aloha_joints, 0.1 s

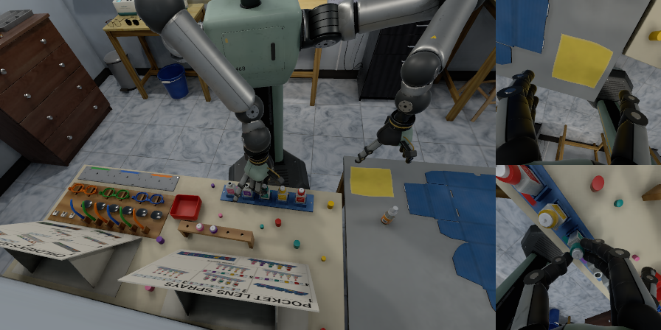R joints 131 -6 -143 107 -26 26 -117, 474 -7 856, 0 0 -100, 71 -70 0, 14, tips 0 -17 146, 23 12 148, 0 15 147, -23 102 129. L joints 138 68 -141 121 -77 11 -131, 418 393 890, -1 0 -100, 4 -100 0, 126, tips 0 76 145, 23 -74 147, 0 -74 147, -23 -74 147. Torso joints 649. Base. Camera 916 24 1557, -60 -9 -79, 1 99 -12
[2.400, 1.186, -2.456, 2.116, -1.350, 0.189, -2.278, 1.00, 0.000, 0.076, 0.145, 0.023, -0.074, 0.147, 0.000, -0.074, 0.147, -0.023, -0.074, 0.147, 2.295, -0.108, -2.495, 1.869, -0.457, 0.456, -2.048, 0.11, 0.000, -0.017, 0.146, 0.023, 0.012, 0.148, 0.000, 0.015, 0.147, -0.023, 0.102, 0.129, 0.649, 0.000, 0.000, 0.000]

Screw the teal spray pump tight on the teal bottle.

[2.400, 1.185, -2.456, 2.115, -1.351, 0.191, -2.277, 1.00, 0.000, 0.076, 0.145, 0.023, -0.074, 0.147, 0.000, -0.074, 0.147, -0.023, -0.074, 0.147, 2.271, -0.080, -2.458, 1.863, -0.517, 0.450, -2.013, 0.00, 0.000, -0.010, 0.143, 0.023, 0.008, 0.145, 0.000, 0.010, 0.145, -0.023, 0.100, 0.131, 0.649, 0.000, 0.000, 0.000]
